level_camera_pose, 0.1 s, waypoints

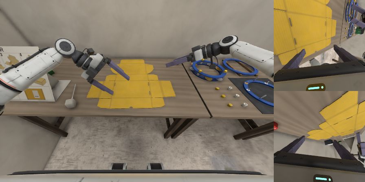R 230 327 530, -71 59 39, -62 -25 -75, 128. L -98 347 344, 69 72 -6, 72 -68 11, 128. Base. Head 0 49. Camera 1241, 0 75 66, 100 0 0
R557582382429559539438475425128 L476587336569572494572432511128 B500500500 E500500

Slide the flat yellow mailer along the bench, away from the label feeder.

R558582382429559539439475425128 L482587336564576491577437509128 E501500
